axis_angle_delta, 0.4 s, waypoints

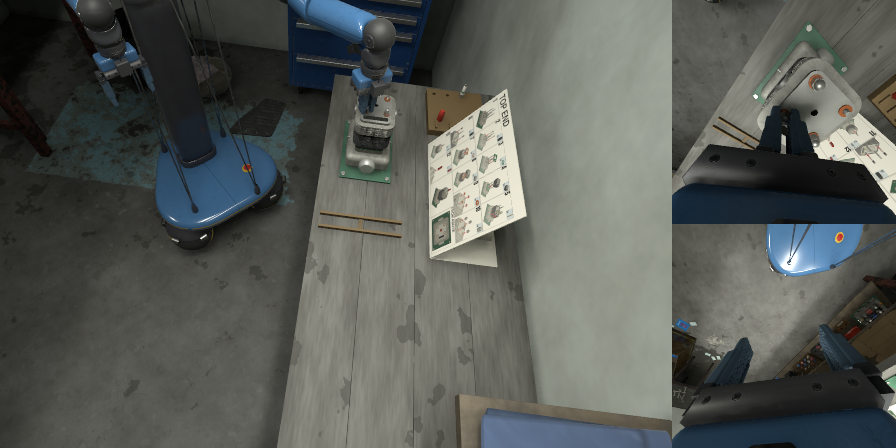R 217 -222 193, 10 0 -99, 0 100 0, 94. L 635 263 209, 0 0 -100, 25 97 0, 13. Base. Camera 1225 -406 1046, -35 37 -86, 63 78 8

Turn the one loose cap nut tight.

right position: 0.1 0.0 0.0
left position: 0.0 0.0 0.1; rotation: 0.00 0.00 -1.00 53.9; gripper: 0.0
base: 0.0 0.0 0.0
